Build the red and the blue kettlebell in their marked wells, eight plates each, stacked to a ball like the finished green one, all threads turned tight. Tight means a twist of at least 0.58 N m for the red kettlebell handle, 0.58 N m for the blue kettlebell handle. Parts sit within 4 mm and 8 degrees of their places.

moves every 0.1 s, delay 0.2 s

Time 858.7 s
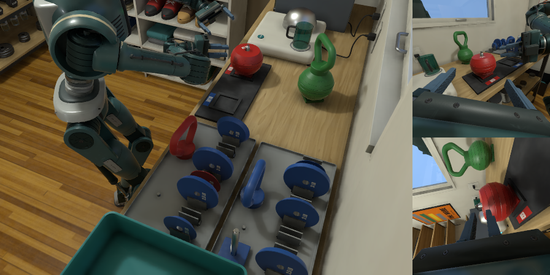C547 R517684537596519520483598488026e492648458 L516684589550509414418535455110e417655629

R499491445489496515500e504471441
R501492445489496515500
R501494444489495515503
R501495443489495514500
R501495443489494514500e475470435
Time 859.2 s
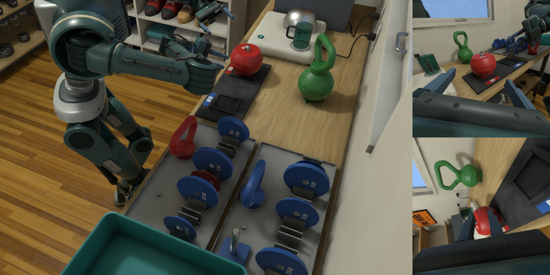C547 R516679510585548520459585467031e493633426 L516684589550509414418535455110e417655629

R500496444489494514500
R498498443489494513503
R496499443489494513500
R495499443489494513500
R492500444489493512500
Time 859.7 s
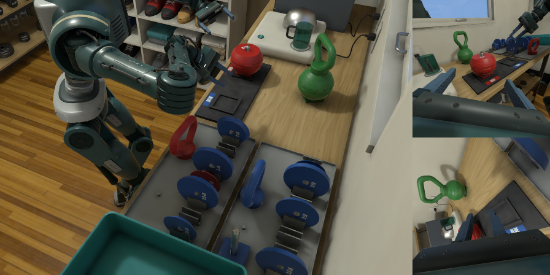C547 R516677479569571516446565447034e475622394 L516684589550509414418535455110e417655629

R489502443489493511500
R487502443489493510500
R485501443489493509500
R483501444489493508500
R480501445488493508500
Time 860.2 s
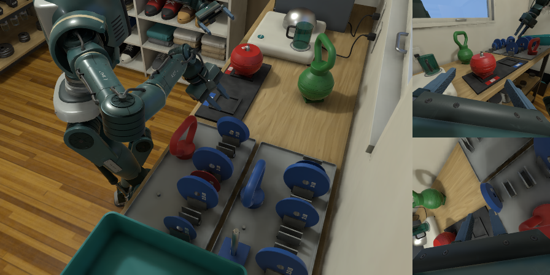C547 R510677449551585509443541429034e447623376 L516683589550509414418535455110e417655629

R477501446488493507500
R476502447488492507500e452516494
R474505447487491506500
R476513450486491505500
R478523453485490504500
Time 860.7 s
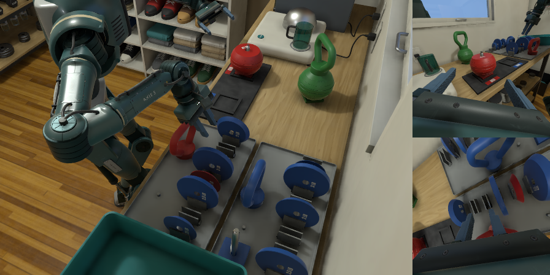C547 R499678421539592496449518416034e420630370 L516684589550509414418535455110e417655629

R485522465488492502500
R493512483
R499503496498499500500
hold
R500500501
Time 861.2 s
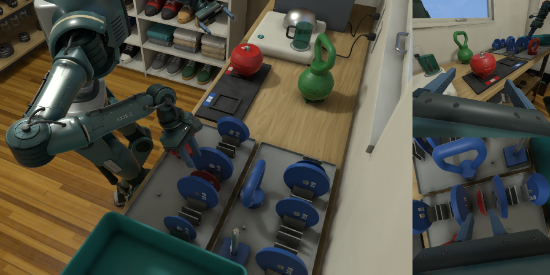C547 R491686404537592484460501409034e407631371 L516683589550509414418535455110e417655629

R502506499e502502500
R507518496e506501499
R511526495e512500499
R512528495
R511524496
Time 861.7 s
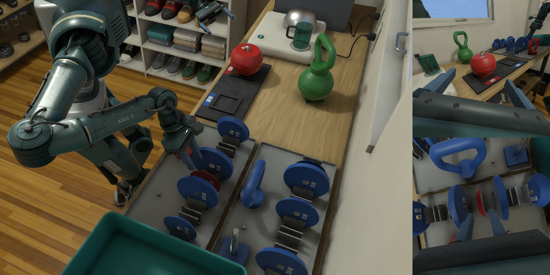C547 R493691402536592484460500408034e410632371 L516683589550509414418535455110e417655629

R508519497
R504512498
hold
R500501500
hold
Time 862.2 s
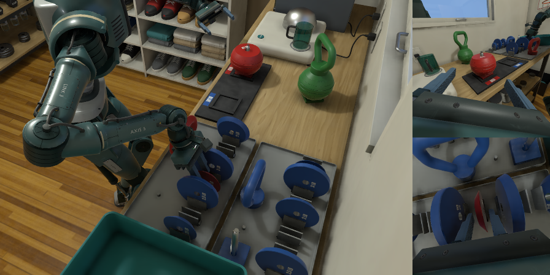C547 R497701401536592484460500408034e416630371 L516684589550509414418535455110e417655629

R500500500500500500466
hold
hold
hold
hold
hold
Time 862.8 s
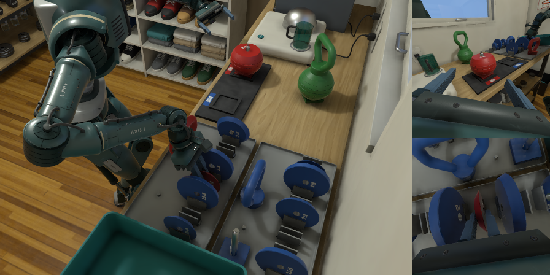C547 R497701401536592484460500408014e416630371 L516683589550509414418535455110e417655629

hold
hold
R500489500
R500477500
R501465500
R500457501499500498500e490506501
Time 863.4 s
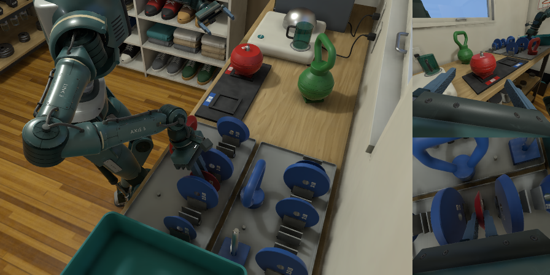C547 R497697401536592484460500408014e414630371 L516684589550509414418535455110e417655629

R502449502501503496500e492507501
R504446504503506493500e498506502
R508447512504508491500e507503500
R512450521505509490500e519500499
R517457531507508490500
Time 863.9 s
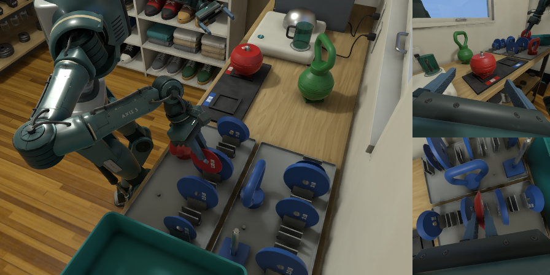C547 R498672403542589485453507412014e412633371 L516683589550509414418535455110e417655629

R520465538508507490500
R522474545509507491500
R522481549509506491500
R521487551510505490500
R520492552511504490500
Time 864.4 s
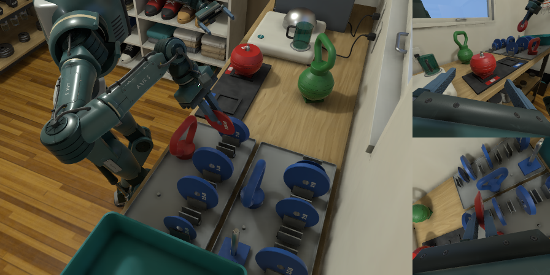C547 R509655423555583490445527421014e432626372 L516683589550509414418535455110e417655629

R519497553511503491500
R519500554511503491500
R518502554511503490500
R516503553512503490500e542488526
R514504553512503490500
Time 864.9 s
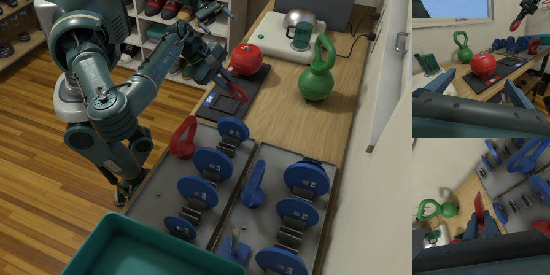C547 R519655452568574502447551433014e456618380 L516684589550509414418535455110e417655629

R514503553511502489500
R513504554511502489500
R512504554512503489500
R511504554512503489500
R510504553511503489500
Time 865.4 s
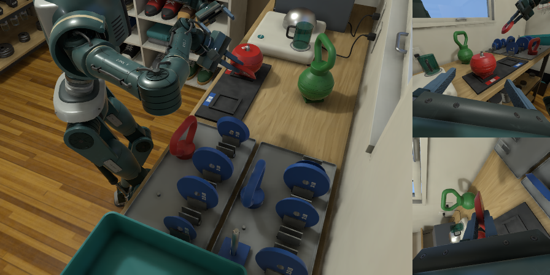C547 R526658480580559513455573448014e478617399 L516683589550509414418535455110e417655629

R509504553511503488500e530513552
R509504553511503488500
R508505553511503488500
R508507552511503489500
R508507552511502488500e510521552
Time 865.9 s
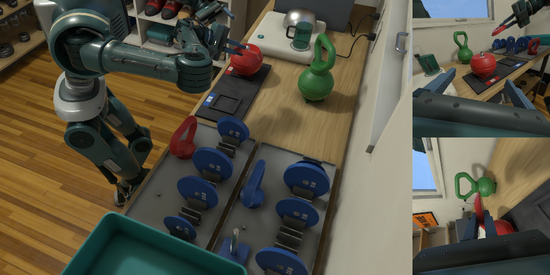C547 R531661509590539518468589467014e493625426 L516684589550509414418535455110e417655629

R508509551511502488500e505521553
R508513549511503488500
R508516547512503488500
R506525543512502488500
R505528537511502488500
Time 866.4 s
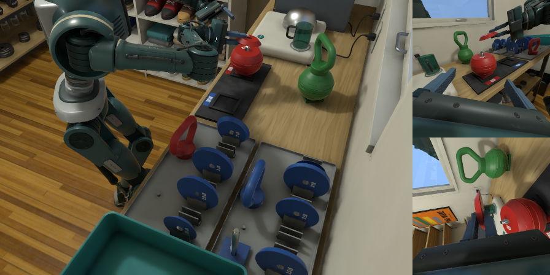C547 R535668537597516520486598488014e495639454 L516683589550509414418535455110e417655629

R503519521506501492500
R501506506
hold
hold
R501505499500501501500e500499501
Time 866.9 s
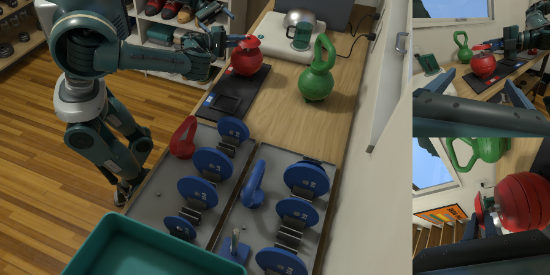C547 R536676547598504520496600499014e491648466 L516683589550509414418535455110e417655629

R501511500500501502500
R501513500
R500511499500500500500
R500505499
hold
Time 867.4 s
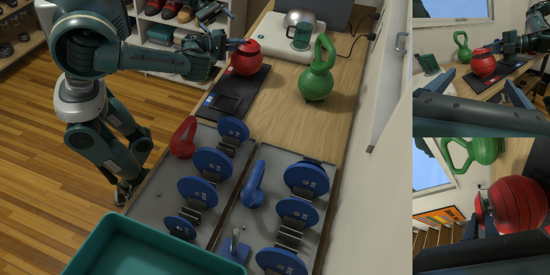C547 R536681547598507519493600499014e490650466 L516684589550509414418535455110e417655629

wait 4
R499498500
hold
hold
hold
R500499500500500499510
R500499500500500499505
hold
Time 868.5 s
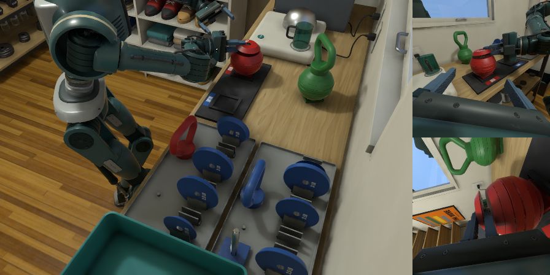C547 R536681547598507519493600498017e490650466 L516684589550509414418535455110e417655629

hold
R496500499
R488500497
R480500496
R473501495
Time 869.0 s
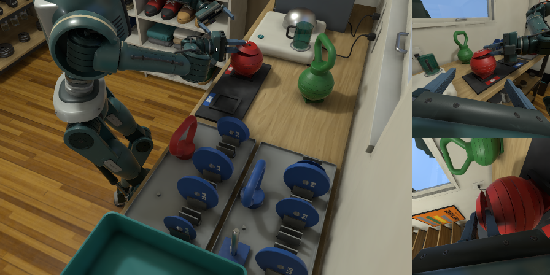C547 R534681546598507519494600498019e490650466 L516684589550509414418535455110e417655629

R476494496
R487482497e504490499
R497480499
R501489500
hold
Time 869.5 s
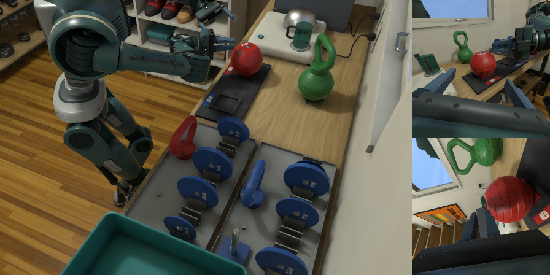C547 R526676545598506519494600499019e491648465 L516683589550509414418535455110e417655629

hold
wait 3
R500501500
hold
hold
hold
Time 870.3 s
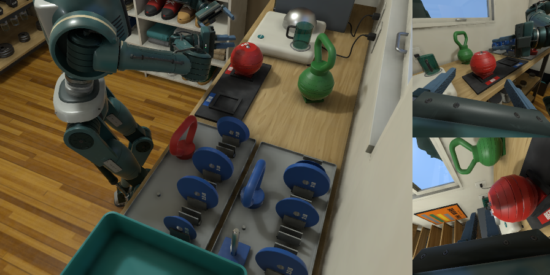C547 R526675545598506519494600498019e491648465 L516683589550509414418535455110e417655629

R501500498 L501500498
R501500494500501500500 L502500495500501500500 B500502503
R502500489500502500500 L504500489 B501504506
R502500485500502500500 L505500485500502500500 B502507510
R503500481500502500500 L506500480500503500500 B503509513
R503500476500503500500 L508500477500503500500 B503510515
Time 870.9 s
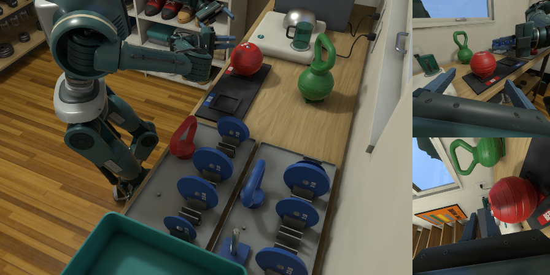C547 R526675544598506519494600499019e492648465 L516683589550509414418535456110e417656630

R504500472500504500500e504497481 L510501473500504500500 B503512517
R504500468500504500500e504496478 L511500470500504500500 B504513520
R504500466500505500500e504497476 L511500468500504500500 B504514522
R504500464500505500500e503498475 L511500466500504500500 B504515522
R505500463500505500500e503497474 L511500464500505500500 B504516522
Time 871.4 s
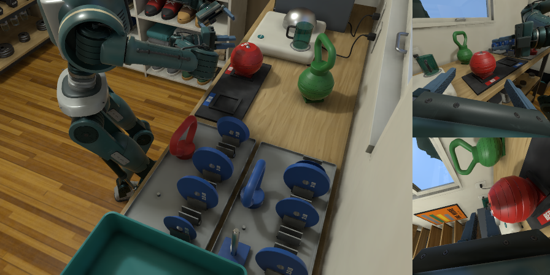C547 R526676544598507519493600499019e497647467 L516683589550509414418535456110e416659635

R505500464500505500500 L512500465500505500500 B504516523
R505500465500505500500 L512501466500504501500 B504515523
R504500466500504500500 L511500467500504500500 B504514522
R504500467500504500500 L510499469500504500500 B504513520
R504500471500504500500e501496480 L510500473500504500500e516500492 B504512518
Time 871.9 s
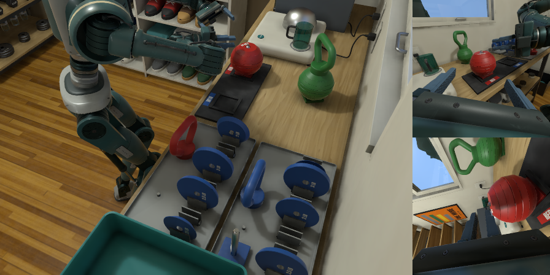C547 R526676545598507519493600499019e502646470 L516684589550509414417535456110e415662639

R503500475500504500500 L508500477500503500500 B503511516
R503500480 L507500481500502500500 B502509513
R502500484500502500500 L505500484500502500500 B502507510
R502500488 L504500489 B502505507
R501500494500501500500 L502500494
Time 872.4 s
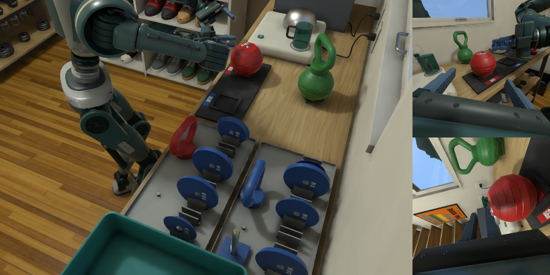C547 R526675545598507519493600499019e505645472 L516683589550509414417535456110e415662642

R500500498
hold
hold
hold
R504499482501503507504 L500500500
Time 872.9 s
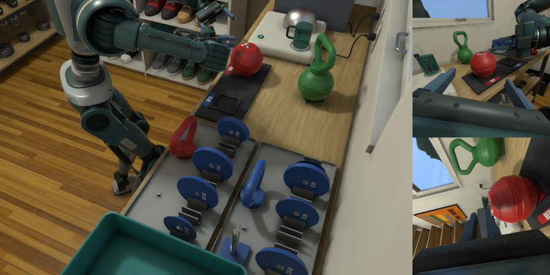C547 R526676544598507519493600499019e505645472 L516683589550509414417535456110e415663642

R508499463502505514509
R509498453502506517500
R509499454502506518505e490483450
R508499454502507518500e487480450
R507499453502507518504e482479449
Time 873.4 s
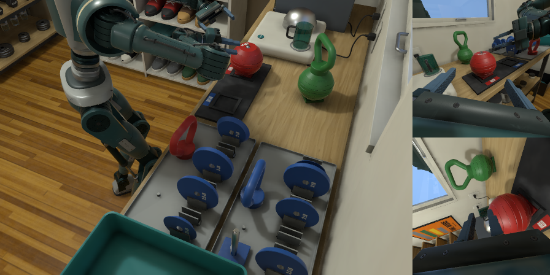C547 R529675527595529511471596503032e502640453 L516683589550509414417535456110e415663642

R506501452502506517500
R504501451502505517505
R501502451503505518500
R498502450503506518505
R494502450503506518500
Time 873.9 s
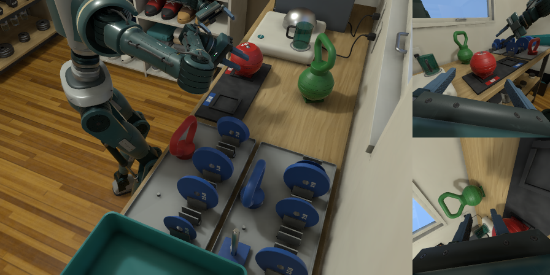C547 R532675502582558504442581511041e488630426 L516683589550509414417535456110e415663643

R490502451503506518500
R485501451503505518500
R479500452503505517500
R473499453503506517500
R468499455503506518500
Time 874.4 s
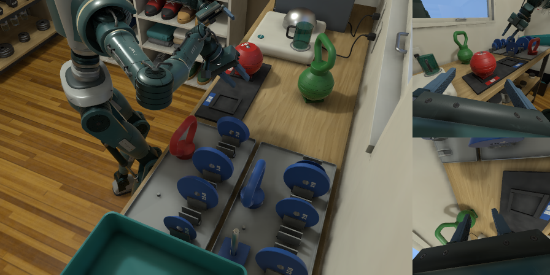C547 R525676476559581501421558522046e462625407 L516683589550509414417535456110e415663643

R465498457503506518500e450502486
R461497459503506517500e451504491
R458497462502506516500e453506494
R455497465502506516500
R453499467501507516500
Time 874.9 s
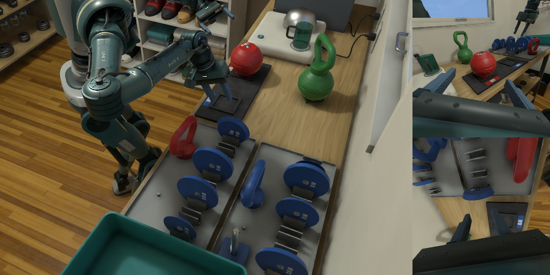C547 R506674453532595500411530533046e435626400 L516683589550509414418535456110e415662643

R452502469501507517500e459498502
R455512474500507517500e467497504
R461521479500508516500e477496503
R476517488499505511500e489496501
hold
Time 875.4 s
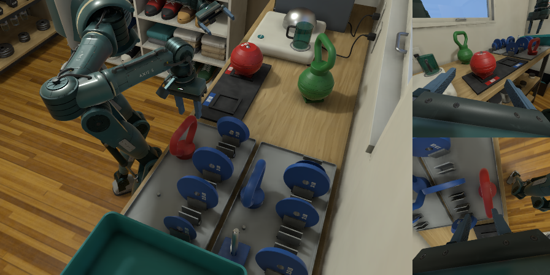C547 R483678439504600500411504545046e415625401 L516683589550509414417535456110e415663643

hold
hold
hold
hold
R501518502501500500500
R502536504501500501500
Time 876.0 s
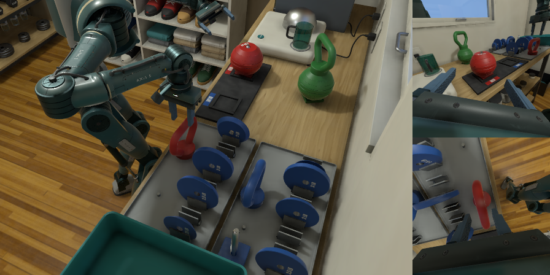C547 R481680438500600500412500547046e415625401 L516683589550509414417535456110e415663643

R501538503e509500498
R500529501500500500500e506502499
R499516500
R500505500
hold
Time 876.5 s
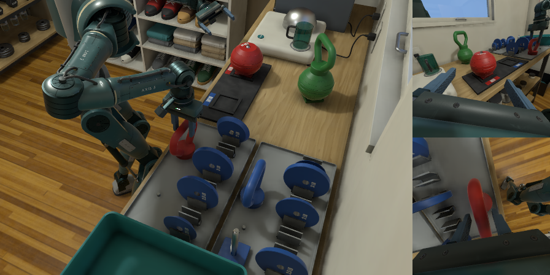C547 R481695439499600500412499547046e418625401 L516683589550509414417535456110e415663643

R500499500500500500460
R500500500500500500460
R500500500500500500460
R500500500500500500465
hold
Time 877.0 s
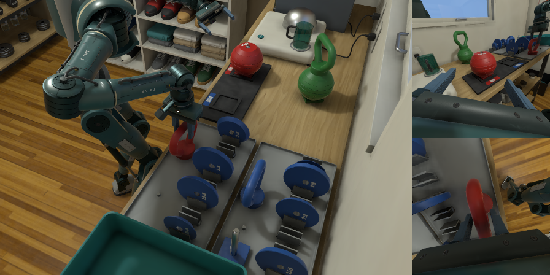C547 R481695439500600501412499547030e418625401 L516683589550509414418535456110e415663643

hold
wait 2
R501489500
R501477500
R501463501e493502500
R501452504501500499500e496504500
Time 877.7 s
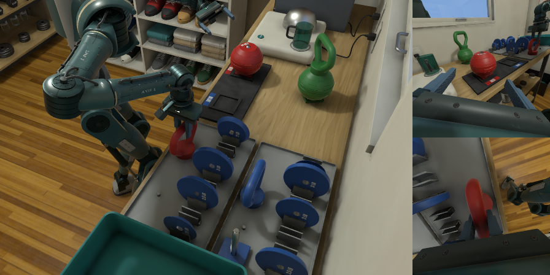C547 R481694439499600501412499547024e418624401 L516683589550509414417535456110e415663643

R509458518506499500500e511504497
R518471534510499500500e530504496
R525482546511499500500e545503497
R527486549509499501500e553501499
R526488551508498501500e558499504
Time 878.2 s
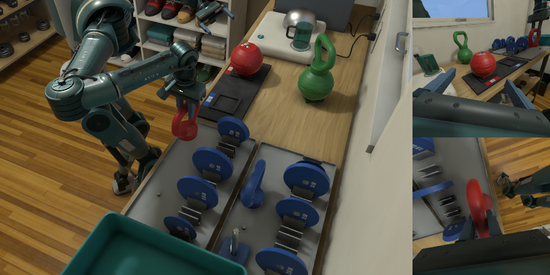C547 R486677448499599510411494546024e428626400 L516683589550509414417535456110e415662643

R527488550507498501500e558498509
R527486550506499502500e557497513
R527484549506499502500e556496518
R526483549505499502500
R526482548504499501500
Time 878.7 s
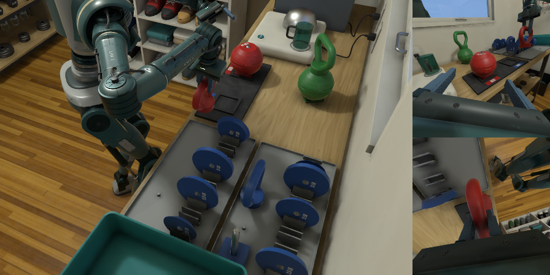C547 R500672474494597522411485542024e458625405 L516683589550509414417535456110e415662643

R525481548502499501500
R525481548
R526480547499500501500
R526480546498500500500
R526480547498501499500e536487546
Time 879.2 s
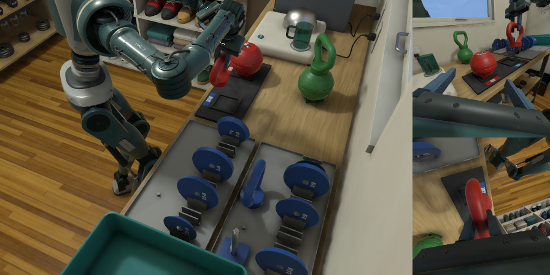C547 R514666500491596525411481541024e485622423 L516683589550509414417535456110e415663643

R525481547497501499500e532486549
R525480546495501498500e528484553
R525480545494501498500e524485557
R525481545494501497500e518486557
R525482546494501496500e513485560
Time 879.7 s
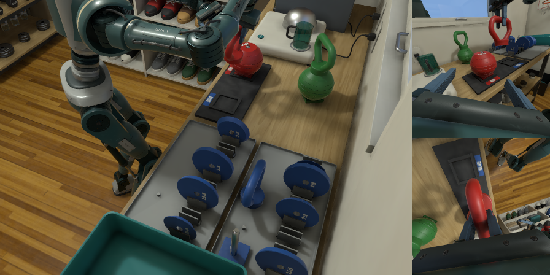C547 R528658524492598516411486543024e502615451 L516683589550509414417535456110e415663643

R524487542491502495500e507484562
R520492536490502494500e503489559
R512495521493501496500e499493536
R504495506e499496512
Re500497501
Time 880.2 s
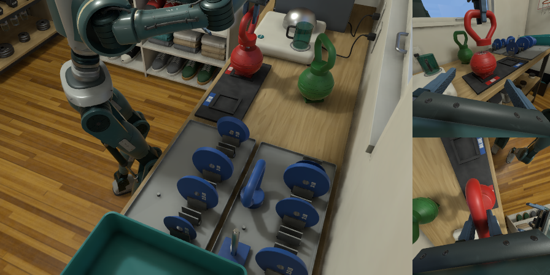C547 R540655546499600501412499547024e506610480 L516684589550509414417535455110e415663643

hold
R500495500
R498502502500500499500
R496509503
R497510502
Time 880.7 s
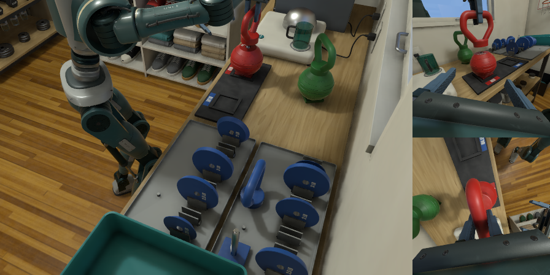C547 R541655547500600500412500547024e506611480 L516684589550509414417535456110e415663642

R499506500
R499500500
hold
hold
R499496500500521500500e499496500
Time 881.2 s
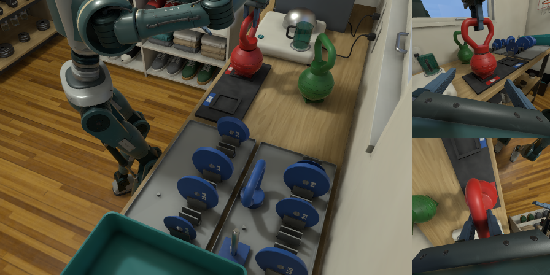C547 R540661548500600500412500547025e507613480 L516683589550509414417535456110e415662642

R500496501500543500500e499496502
R499496501500553500500e499496501
R499496500500554500500e499496499
R500496499500555500500e499496498
R501496498500552500500e499495499
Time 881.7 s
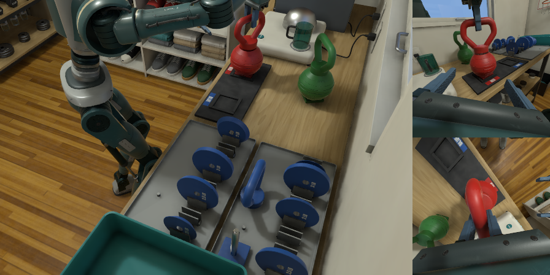C547 R540661548500600500454500589024e506612480 L516683589550509414417535456110e415663643

R501493499500533500500e500496503
R501490500e499496502
R500489500500502500500e499496501
Re499496501
hold
